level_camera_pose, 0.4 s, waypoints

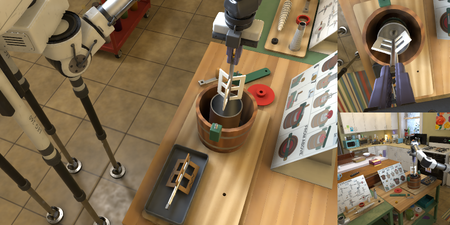R 138 614 617, 0 100 0, 92 0 -39, 7. Camera 987, -4 81 59, 100 5 0
R535653404500600500592500461007

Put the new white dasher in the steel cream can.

R535674404500600500592500461000
